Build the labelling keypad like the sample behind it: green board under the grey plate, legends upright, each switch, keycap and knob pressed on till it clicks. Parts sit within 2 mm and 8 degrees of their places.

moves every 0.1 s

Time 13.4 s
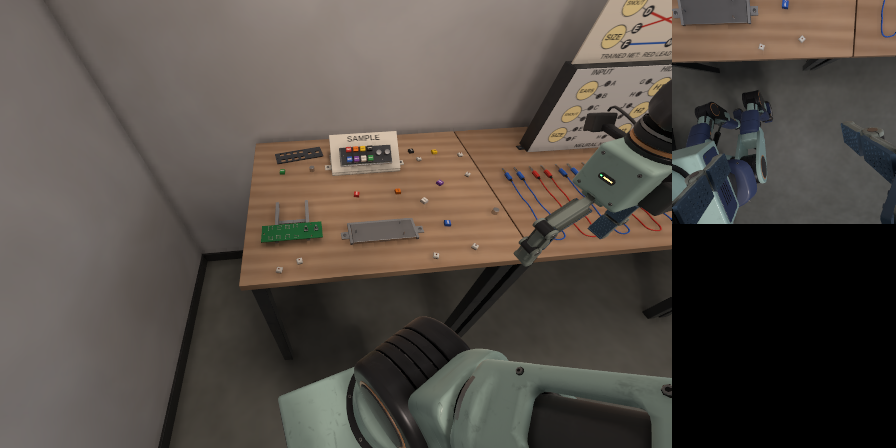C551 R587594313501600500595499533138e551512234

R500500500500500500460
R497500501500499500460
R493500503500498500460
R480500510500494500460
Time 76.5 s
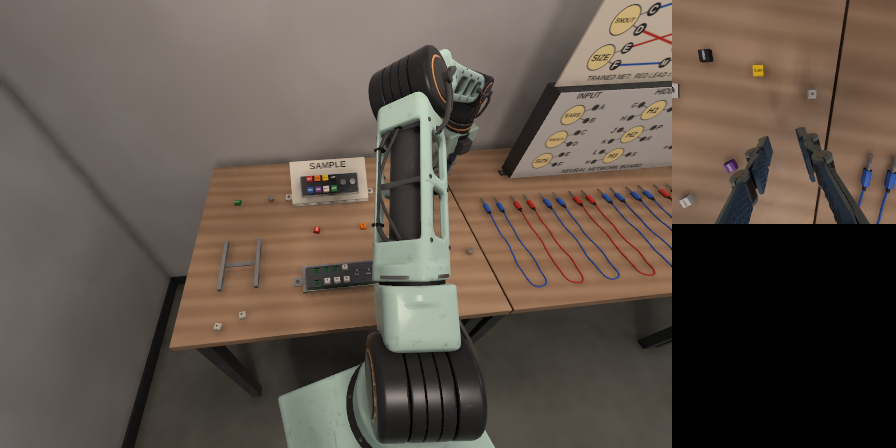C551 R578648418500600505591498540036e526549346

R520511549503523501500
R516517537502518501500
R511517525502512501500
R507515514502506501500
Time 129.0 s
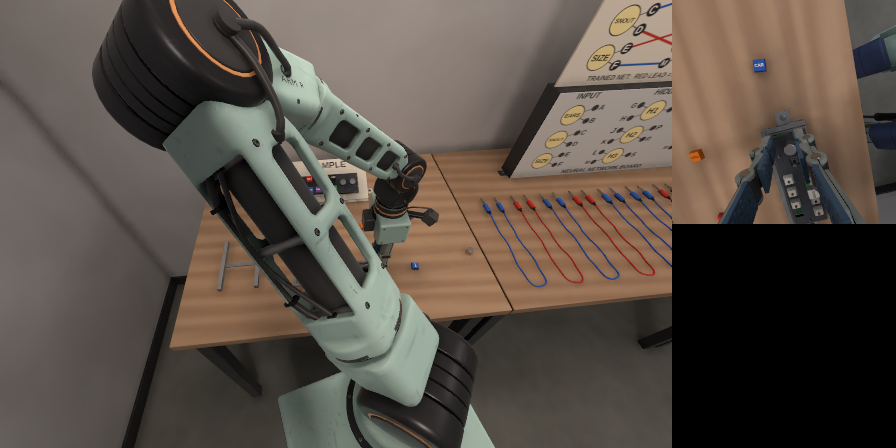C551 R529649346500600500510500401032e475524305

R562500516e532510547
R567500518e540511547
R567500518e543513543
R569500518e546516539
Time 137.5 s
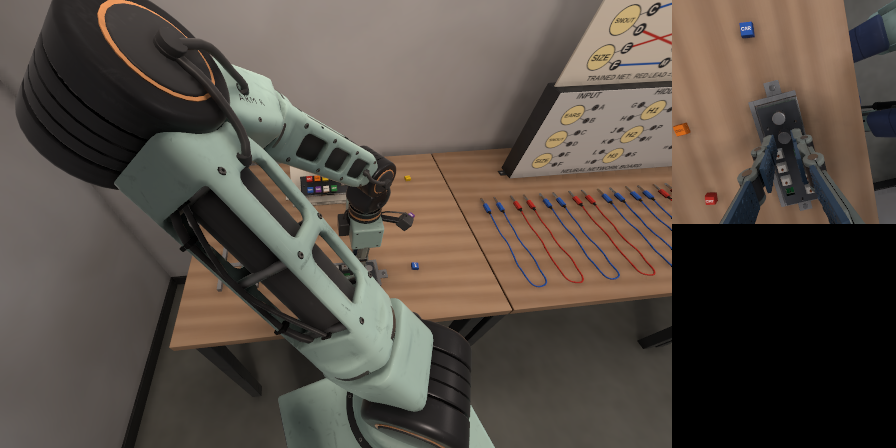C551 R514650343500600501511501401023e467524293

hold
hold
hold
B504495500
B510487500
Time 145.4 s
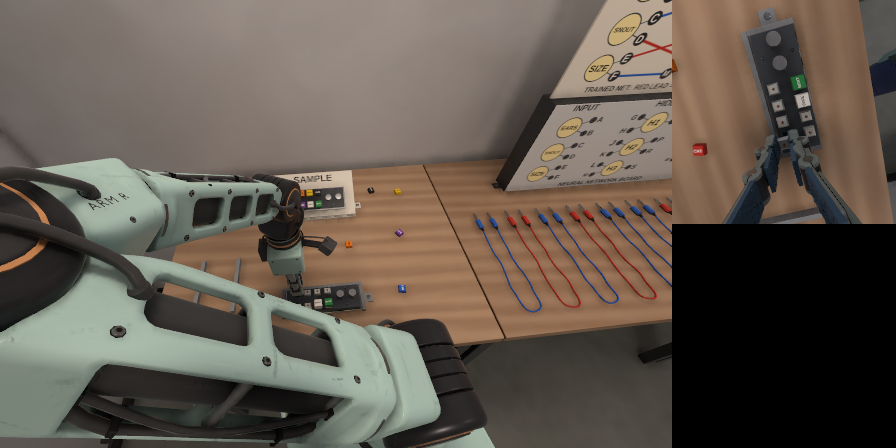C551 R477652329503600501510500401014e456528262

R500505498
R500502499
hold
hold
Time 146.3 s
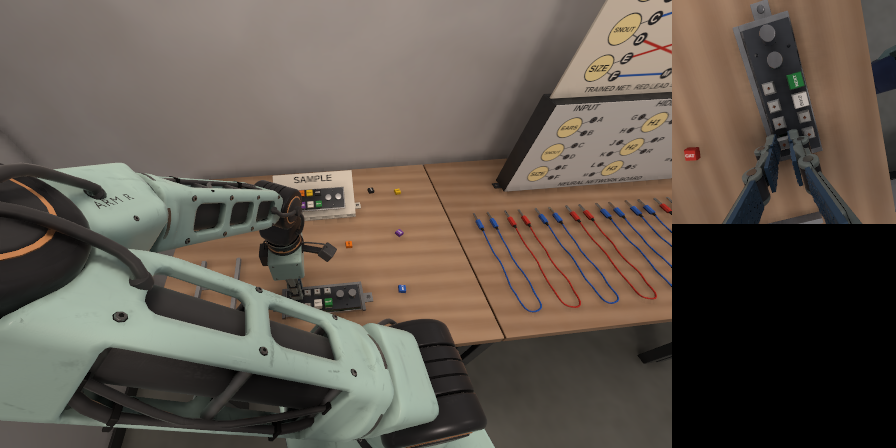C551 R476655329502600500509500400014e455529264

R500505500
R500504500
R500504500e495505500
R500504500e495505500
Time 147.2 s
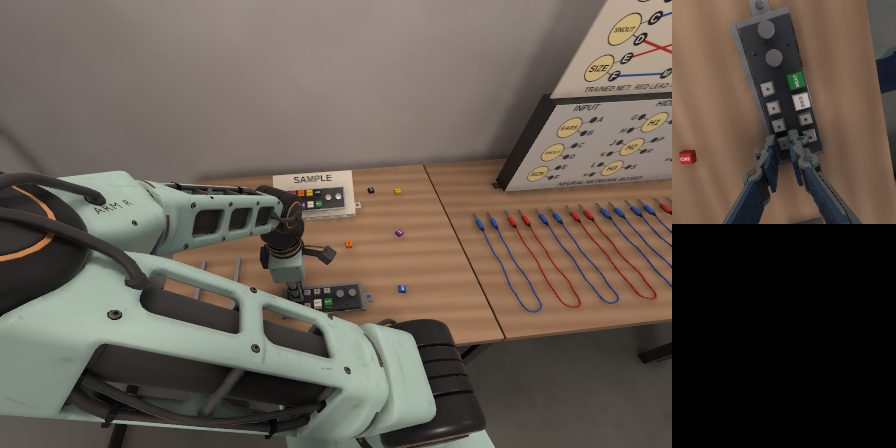C551 R476657329503600500510500400015e453531264

hold
hold
R500500500
R500497500
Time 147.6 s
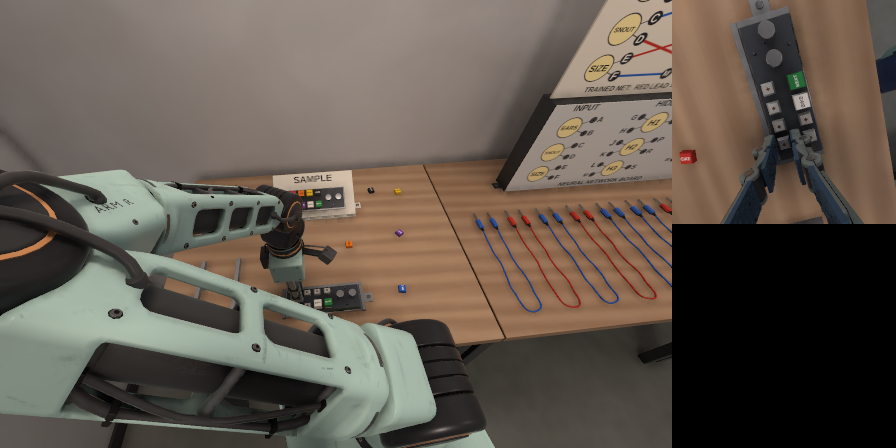C551 R476657329502600500509500400020e453531265

R500493500500500501500
R501492500500500502500
R501493500
R500496500
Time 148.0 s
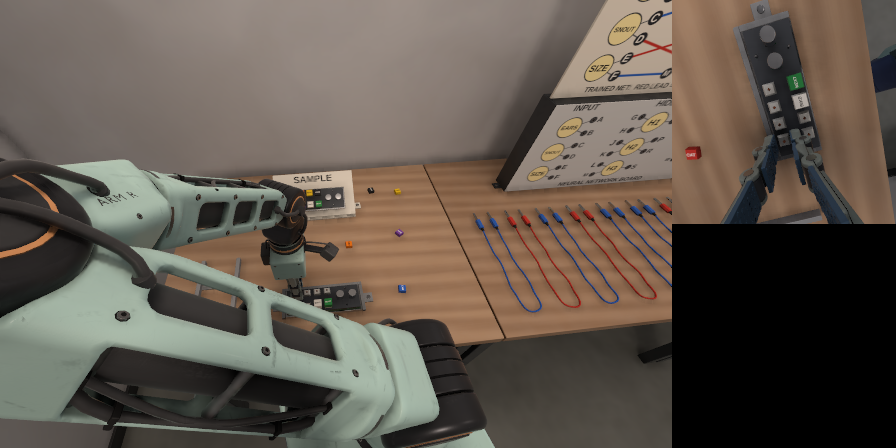C551 R477654329500600500510500400020e456528264

hold
hold
R500500500500500501480
hold
R500500500
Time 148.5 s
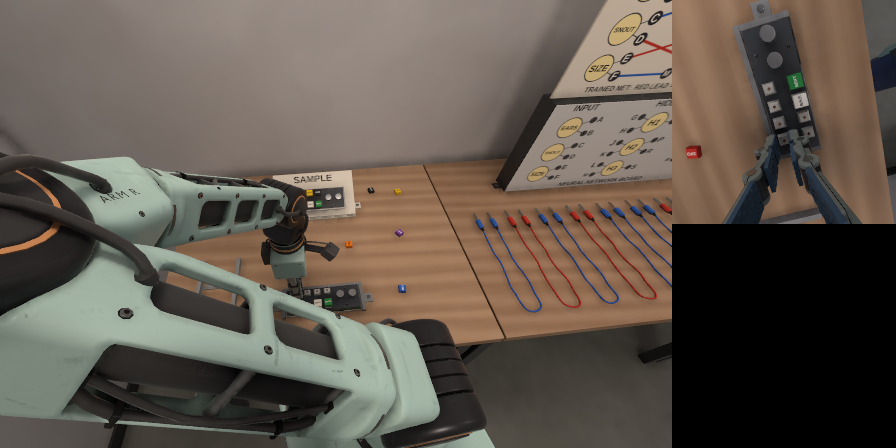C551 R477654329499600500510500400010e456528264

hold
hold
hold
R500501500
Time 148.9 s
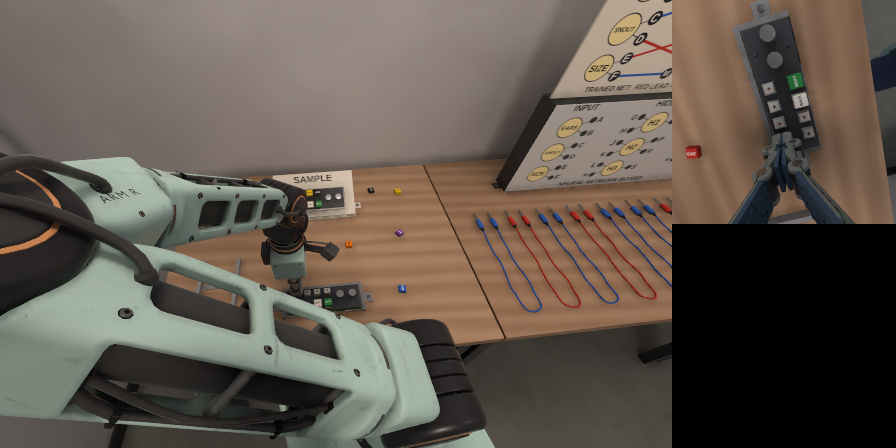C551 R476654329499600500510500400000e456528264

R500504500
R500506500
R500506500
R500507500
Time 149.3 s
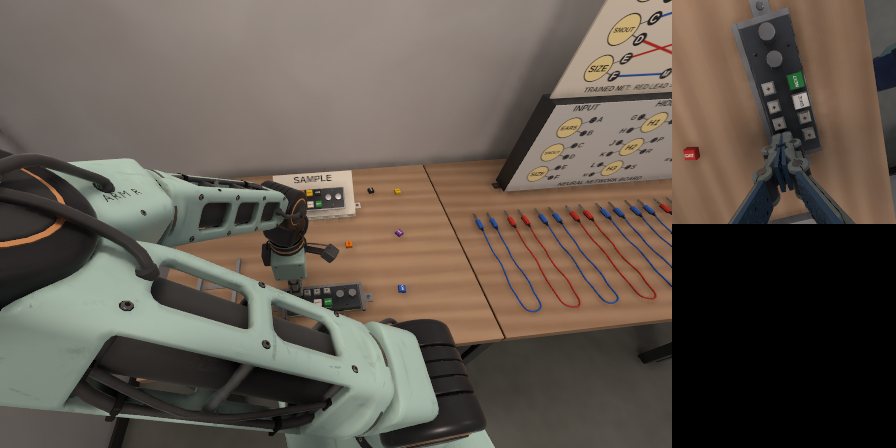C551 R476655329499600500509500400000e456528265

R500509500
hold
R500508500500500499500
hold
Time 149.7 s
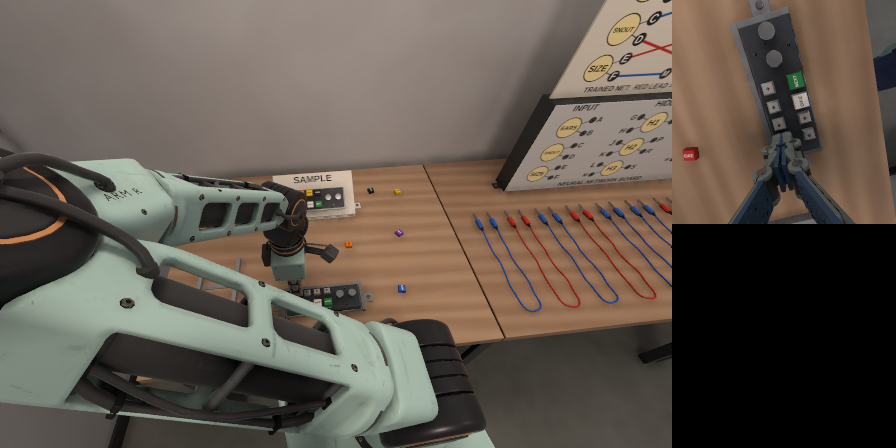C551 R476655329499600500509501400000e455528266

hold
R500504500
R500499500
R503490501500499500500
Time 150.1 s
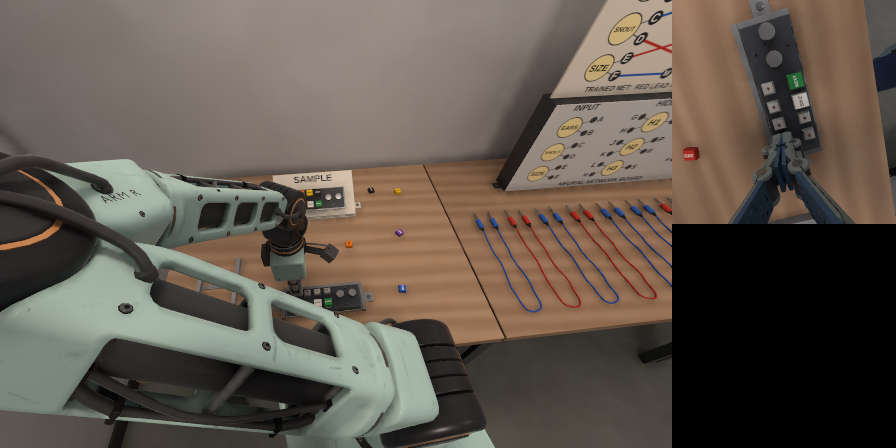C551 R477655329500600500510500400000e456528265

R508482503500495500532
R520485508500486500500
R534493512500476500500
R550498515500467500500e525481541
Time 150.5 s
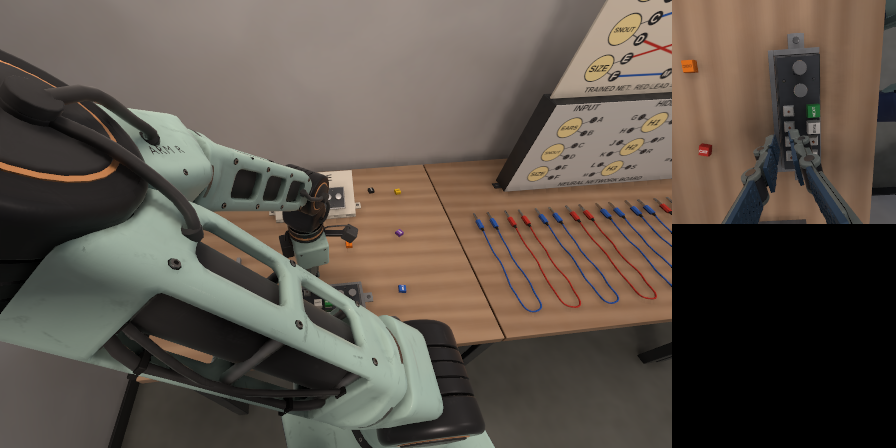C551 R488649333499600500536501407023e463522269

R561500515500460500500
R566500511500457500500
R566500507500457499500
R564501502501459499500
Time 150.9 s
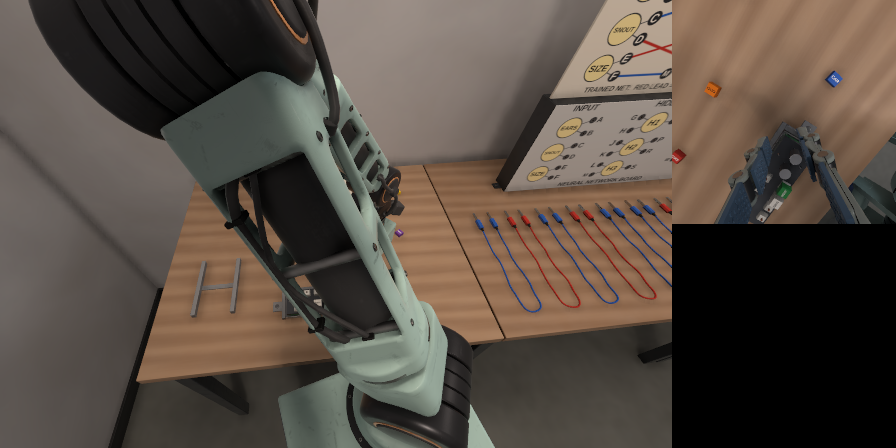C551 R517650337499600500585501447038e482513289

R562503499501461499500e544491528
R552507496501468499500e534497526
R539512495500476499500e526502525
R525514496500484498500
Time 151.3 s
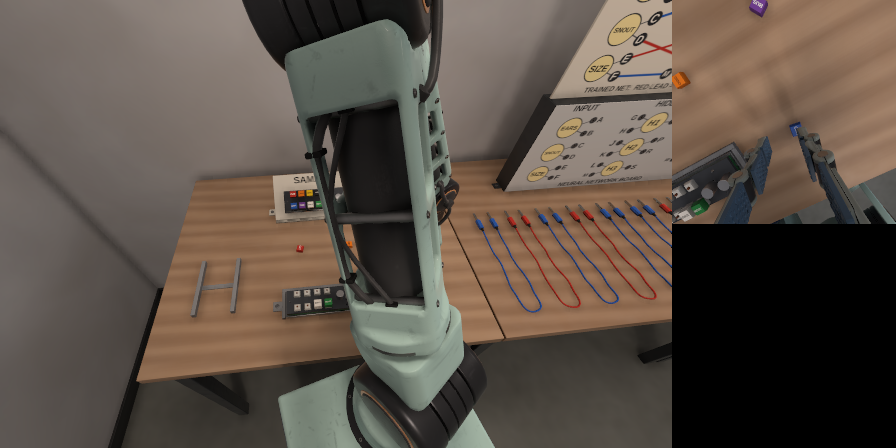C551 R538653334499600500599501488038e500510301

R514514498500492499500
R505509499500497499500
R502505500500499499500
hold
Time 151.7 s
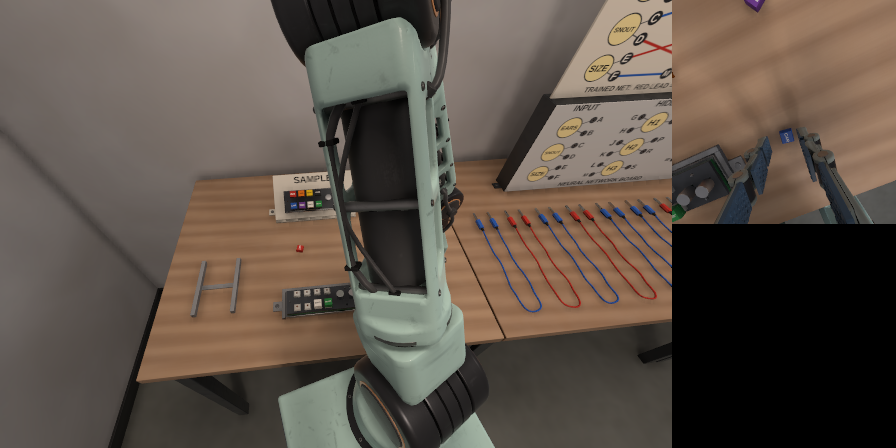C551 R541657334500600500600500494038e503512306

hold
hold
R501502500
R502505500
R502508500
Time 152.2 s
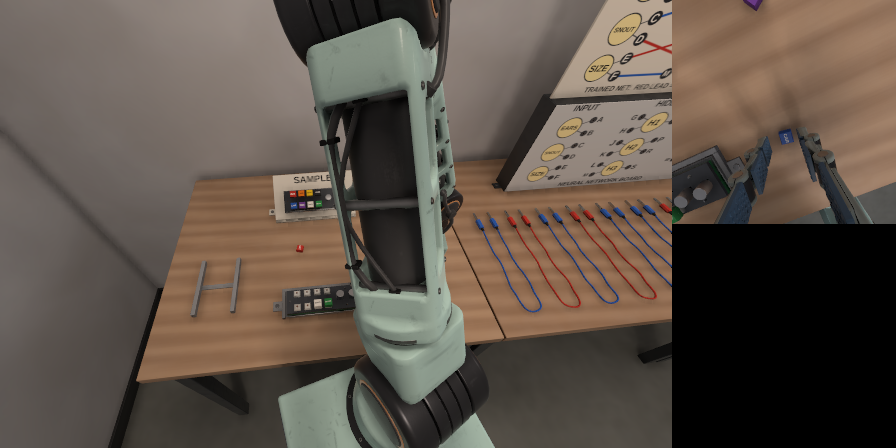C551 R541658334500600500600500493038e503513308

R502508500
R502507500
R500505500500500500471
R500503500
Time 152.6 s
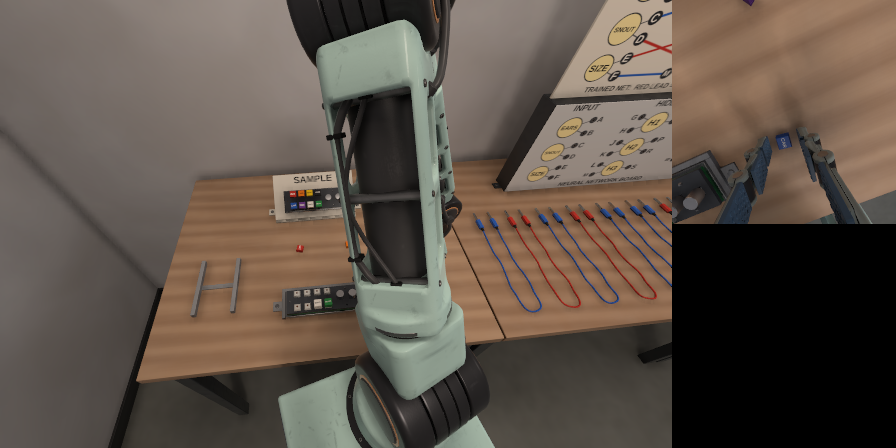C551 R541661334500600500600500494037e505514311

R500502500
hold
hold
hold
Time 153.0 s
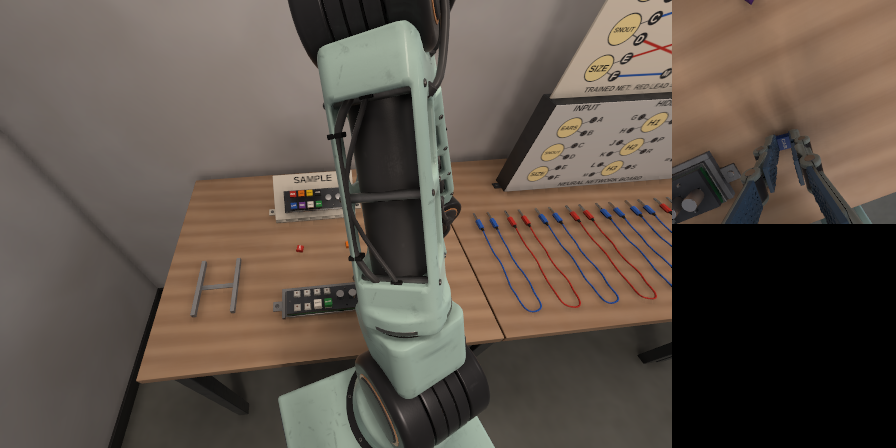C551 R541662334500600500600500494017e505515312

hold
R499497500500499500500
R497491501500498500500
R489481503500492500500
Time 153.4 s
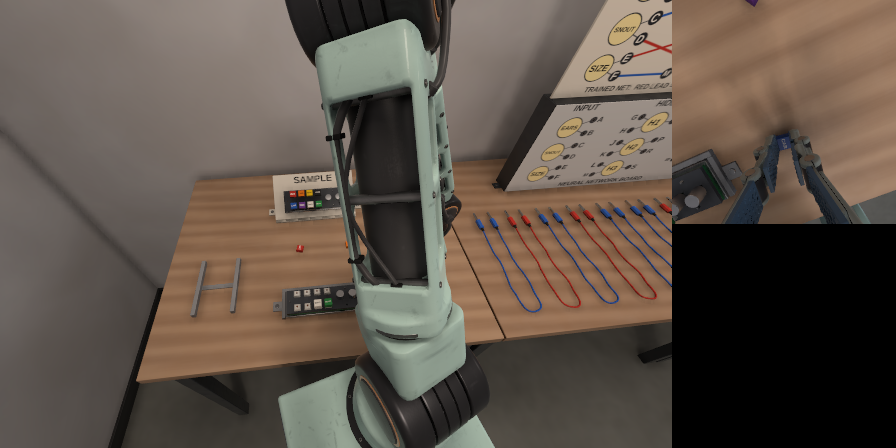C551 R541660334500600500600500495017e504513309

R477473505500484500500
R461473505500472500500
R448478505500462500500e493487459
R442487502500456500500e494491468
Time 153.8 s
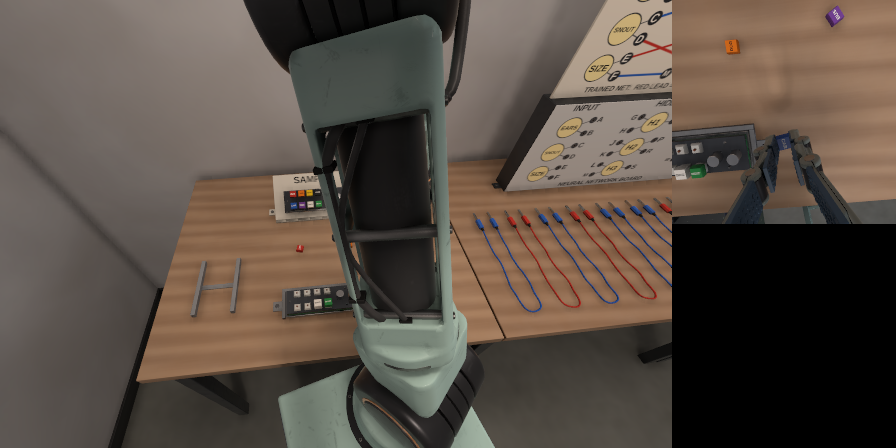C551 R525649337500600500594500534017e500507292

R439495496500454500500
R440499489500453501500
R442500483500453501500
R445500477500456501500
